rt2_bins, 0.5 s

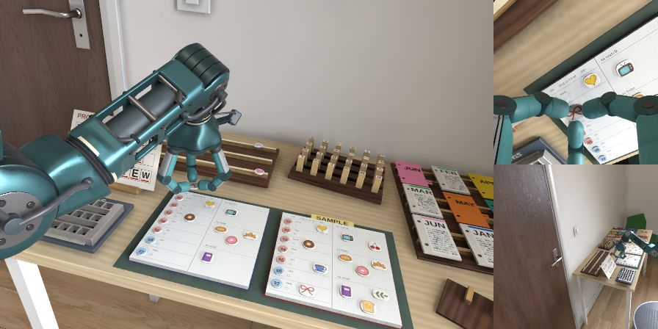R 426 -124 47, 1 0 -100, -92 -40 -1, 18, tips 0 -17 136, 14 8 135, -15 9 136. Base. Camera -62 -282 410, 85 11 -51, 18 -98 8

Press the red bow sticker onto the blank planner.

0 43 124 115 128 128 132 250 128 128 128 128 128 128 128 128 128 128 128 128
